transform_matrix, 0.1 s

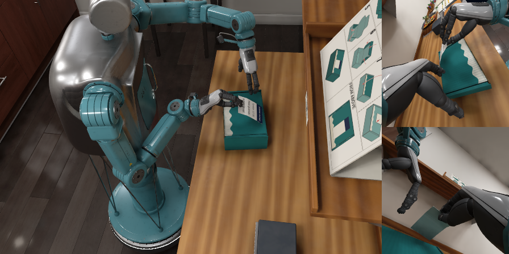R 465 -34 1024, 94 0 -34, 34 -16 93, 0, tips 15 39 124, 20 49 125, 4 50 125. L 501 107 1000, -5 13 -99, -34 93 14, 96, tips 16 12 123, 21 -106 124, 4 -106 125. Base. Camera 420 -953 1977, -10 65 -76, 99 4 -10
right matrix: 0.056 0.339 0.939 0.465 0.987 -0.163 0.000 -0.034 0.153 0.926 -0.344 1.024; gripper: 0.000; thumb: 0.015 0.039 0.124; index: 0.020 0.049 0.125; middle: 0.004 0.050 0.125
left matrix: -0.939 -0.340 -0.052 0.501 -0.344 0.930 0.129 0.107 0.005 0.140 -0.990 1.000; gripper: 0.096; thumb: 0.016 0.012 0.123; index: 0.021 -0.106 0.124; middle: 0.004 -0.106 0.125
base: 0.000 0.000 0.000

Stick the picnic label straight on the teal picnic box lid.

right matrix: 0.050 0.342 0.938 0.464 0.986 -0.168 0.009 -0.018 0.160 0.925 -0.346 1.024; thumb: 0.017 0.054 0.118; index: 0.020 0.039 0.121; middle: 0.004 0.046 0.123
left matrix: -0.939 -0.340 -0.052 0.500 -0.344 0.930 0.129 0.107 0.005 0.139 -0.990 1.000; middle: 0.005 -0.106 0.125
